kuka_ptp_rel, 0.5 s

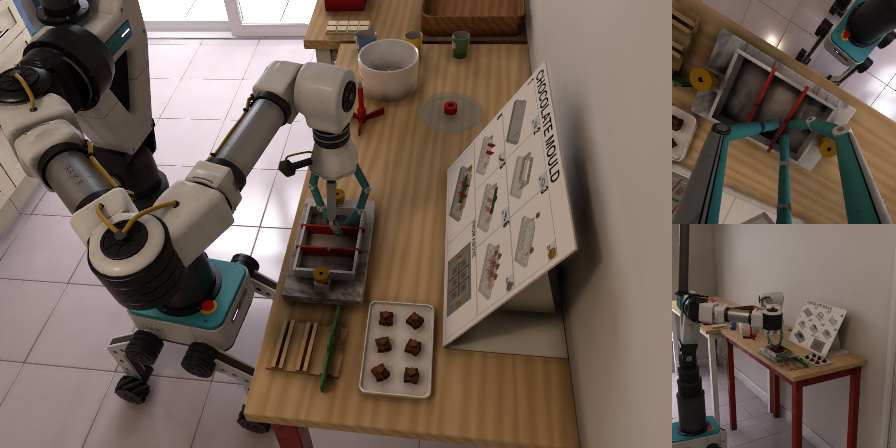R joints 90 42 -82 122 89 -98 -16, 513 -113 43, -1 -3 -100, -11 99 -3, 17, tips 0 -15 199, 12 8 199, -12 7 199. Torso joints 278. Base. Camera 765 -806 847, -24 64 -74, 96 26 -8

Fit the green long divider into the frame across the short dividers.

PTP_REL {A1 1.77, A2 8.96, A3 4.22, A4 -1.13, A5 3.54, A6 -3.13, A7 -38.86}
GRIP(21.7)
SET_thumb({thumb_x 0.0, thumb_y -2.2, thumb_z 0.0})
SET_index({index_x 2.9, index_y 0.9, index_z 0.0})
SET_middle({middle_x -3.1, middle_y 1.2, middle_z 0.0})
